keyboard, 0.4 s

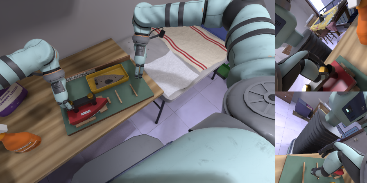R 25 441 366, 0 100 0, -17 0 -99, 44, tips 12 11 105, 18 68 105, 4 68 105. L -258 483 225, 1 100 1, -45 -1 89, 15, tips 13 -23 104, 18 -50 106, 4 -52 105. Base. Camera 620, 3 86 51, 100 -3 0

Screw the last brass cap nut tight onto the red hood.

L> a1 w2 e47 x14
